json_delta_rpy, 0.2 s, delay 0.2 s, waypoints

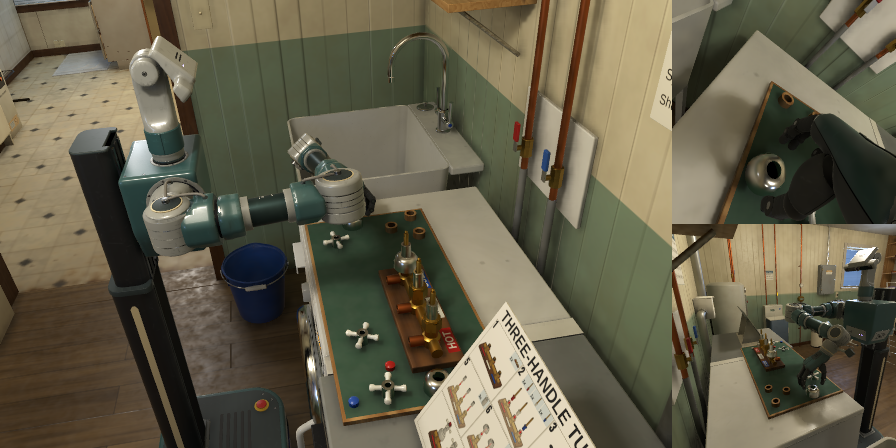R 465 162 61, 2 -1 -100, 99 -14 2, 69, tips 15 5 124, 24 88 126, 6 89 125, -10 40 66, -21 39 60. Base. Camera 296 -1163 903, 8 83 -55, 99 -13 -6

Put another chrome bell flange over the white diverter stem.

{"arm": {"position": {"x": 0.0, "y": 0.0, "z": -28.0}, "rotation": {"roll": 0.5, "pitch": 0.4, "yaw": 0.0}, "grip": 0.66, "thumb": {"thumb_x": 0.0, "thumb_y": 0.2, "thumb_z": 0.0}, "index": {"index_x": -0.5, "index_y": -1.1, "index_z": -1.0}, "middle": {"middle_x": 0.0, "middle_y": 0.2, "middle_z": 0.0}, "ring": {"ring_x": 0.0, "ring_y": 0.0, "ring_z": 0.1}, "little": {"little_x": 0.0, "little_y": 0.0, "little_z": 0.6}}, "base": {"forward": 0.0, "left": 0.1, "turn_left": 0.0}}
